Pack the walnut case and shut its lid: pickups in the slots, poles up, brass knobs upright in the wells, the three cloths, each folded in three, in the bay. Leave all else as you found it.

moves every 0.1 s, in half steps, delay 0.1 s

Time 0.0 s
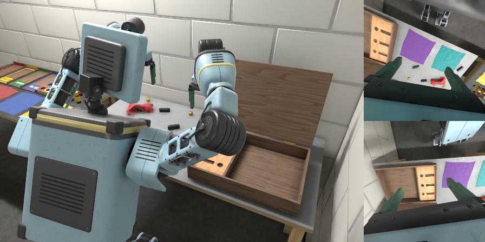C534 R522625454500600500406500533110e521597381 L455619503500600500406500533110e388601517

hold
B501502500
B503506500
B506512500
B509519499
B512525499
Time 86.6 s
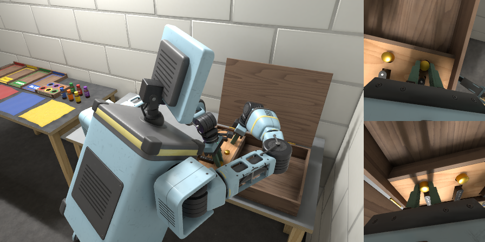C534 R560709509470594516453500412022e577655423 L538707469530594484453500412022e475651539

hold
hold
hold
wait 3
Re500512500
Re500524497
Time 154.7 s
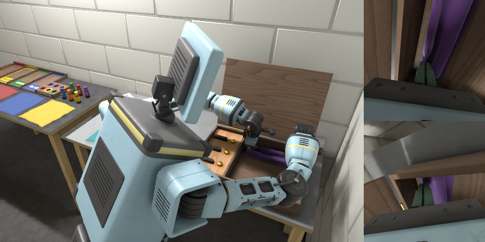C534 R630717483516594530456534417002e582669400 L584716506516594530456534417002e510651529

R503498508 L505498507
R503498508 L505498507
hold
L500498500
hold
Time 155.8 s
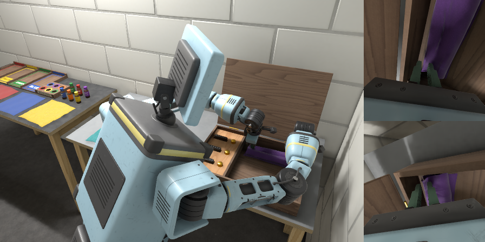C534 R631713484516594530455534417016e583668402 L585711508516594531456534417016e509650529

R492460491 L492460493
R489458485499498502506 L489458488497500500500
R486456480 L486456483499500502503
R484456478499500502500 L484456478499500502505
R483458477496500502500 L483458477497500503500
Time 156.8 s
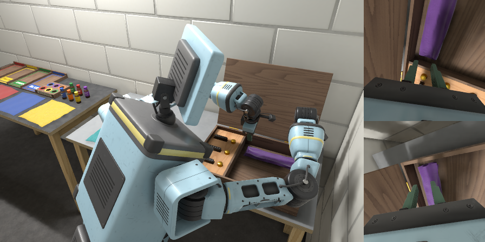C534 R621692473514596525454529416032e586661390 L576691496514596525455529416032e507639531

R472480468496500505500 L472480468497500503500
R475482471496500502504e504488471 L475484471496500502504
R480486477 L480486480
R486490485 L488490487499500502500
R492496493499500502500 L494496492
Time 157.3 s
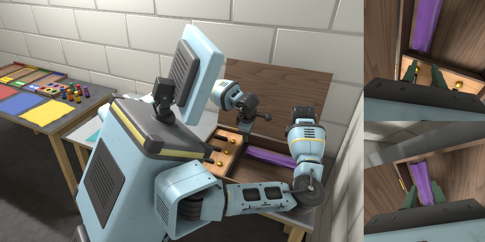C534 R615687466513596523454526415036e587659384 L569686490513596523454527415036e506637531

L498500496499500502500
L500500500
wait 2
B499501501
B498503503
B496507505
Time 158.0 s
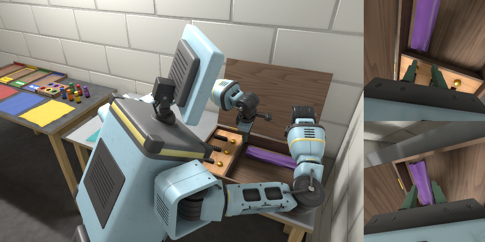C534 R615687466512597523454526415036e586659385 L569686490512597523454526415036e506637531

B494511507
B492514510
B490518513
B488521515
L499500502 B486524518
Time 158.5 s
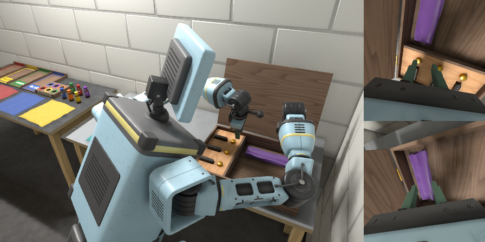C534 R606688476511597523457526414036e579659395 L559686498511597523457526413036e493637537

B484527520
B483529521
B482531523
B480534525
B479535526
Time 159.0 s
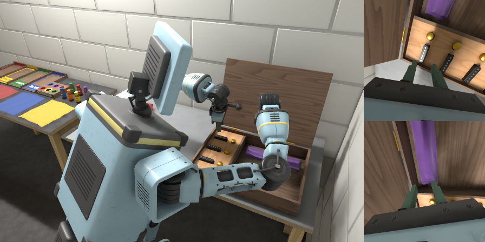C534 R585688496509597524464526410036e565659414 L537687514509597524464526410036e466637549

B478536526
B478537527
B478538528
B478538528
B477539528
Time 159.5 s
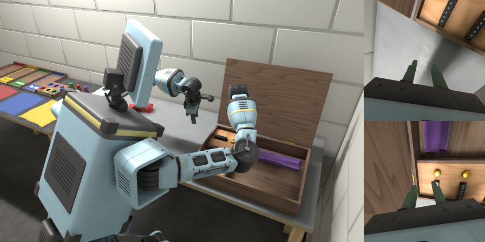C534 R556687519507597525473526407036e544659435 L506686533507597525474526407036e432637560

B477538528
B478537527
B479536526
B479534525
B480533525
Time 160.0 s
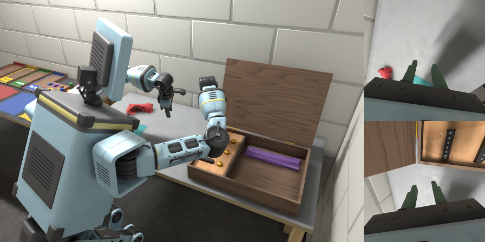C534 R524687540504597525483526405036e521659455 L473686548504597525484526405036e397637567

B482531523
B483529521
B485526519
B487523517
B488520515
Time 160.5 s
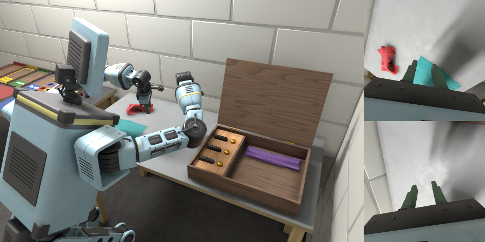C534 R498687553502597526491526404036e503659468 L447686557502597526491526404036e371637570

B490517512
B492514510
B495510507
B497506505
hold
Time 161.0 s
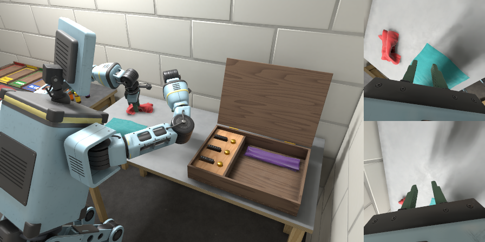C534 R485687559501597526495526404036e495659473 L434686561502597526495526404036e359637571

hold
hold
hold
hold
R486504501497504500500 L489504506497504500500
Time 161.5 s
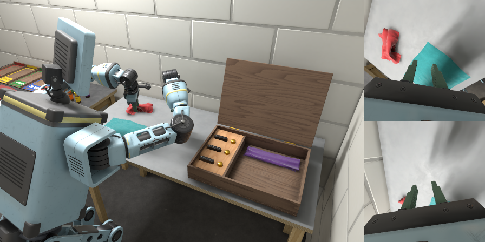C534 R485687559501597526495526404036e495659473 L433686561501597526495526404036e359637571

R472508502496508502500 L474508515496508502500
R452514506493512502500 L456514526493512502500
R438518507490514502500 L443518532490516502500
R427522508487518502500 L433520537487518502500
R424522508486520504500 L430522537486518504500
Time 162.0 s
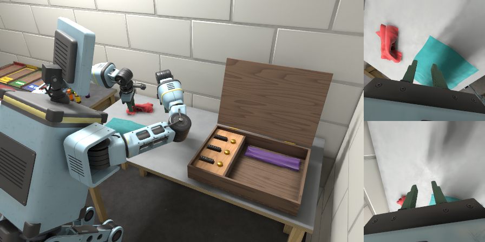C534 R474691560502598520485520403036e490661480 L423690567502598520485520403036e345641578

R423522507486520504500 L429522539486520504500
R425522507487520502500 L432522539487520502500
R423522507487520502500e463498542 L430520540489520504500
R423522507486518504500e466484536 L432522539488520505500
R425524507489518504500e464492535 L433524537488518505500
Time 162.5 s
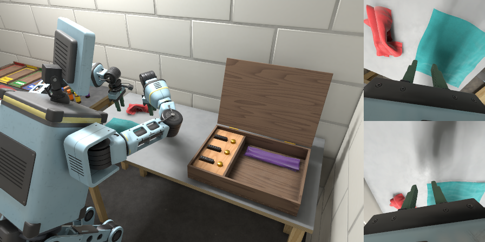C534 R452697563502600507466507406036e481661492 L404695578502600508466508406036e325647584

R432530508489516504500e461506535 L436528537489516504500
R445542505492512503500 L447540528493512502500
R458548506496506502500 L460550521496506502500
R475544505 L477546514
R486534504 L486534509500500500500
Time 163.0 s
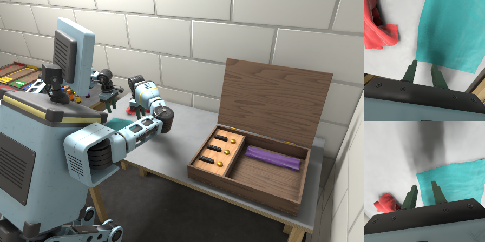C534 R437707564500600500456500410036e473665498 L390706586500600500456500410036e313653585

R493518502 L493518505
hold
L500500500
hold
hold
hold
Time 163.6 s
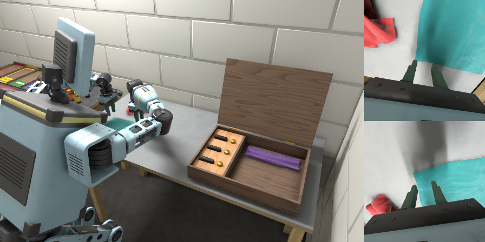C534 R436710565500600500456500410036e473666498 L389709587500600500456500410036e312654585

R503510500 L503510500
R507520501 L503520500
R510528501500498500500 L506528500499498502500
R508532499 L506530500500496500500
R506536500500498500500 L504534498e503508500
R503534500 L501534498
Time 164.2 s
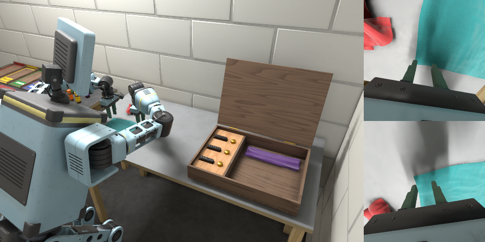C534 R438717565500600500457500410036e473670497 L390715586500600500458500409036e313657585

R502528501 L502528501
R500524500 L500522500
R500514500 L500512500
hold
hold
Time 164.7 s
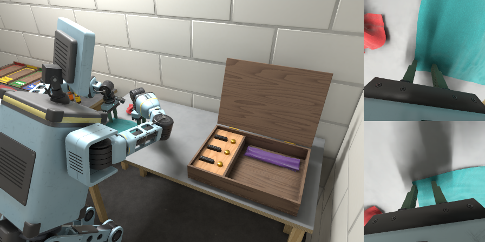C534 R438723565500600500458500409036e473673496 L390721586500600500458500409036e313659585

L500500500
hold
R500502500 L500502500
R500504500 L500504500
R500506500 L500506500
R500506500 L500508500
R500508500 L500508500
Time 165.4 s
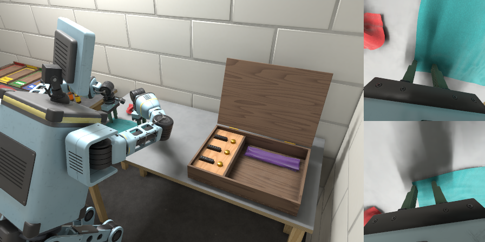C534 R438724565500600500458500409036e473673496 L390722586500600500458500409036e313660585

L500508500
R500508500 L500510500
hold
R500508500500500500494 L500508500499500502494
hold
L500506500
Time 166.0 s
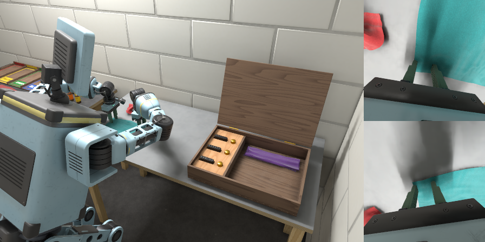C534 R438724565500600500458500409030e473673496 L390722586500600500458500409030e314660585

hold
R500508500500500500497 L500508500500500500497
hold
hold
hold
R502506501500500500495 L499506502498500499495
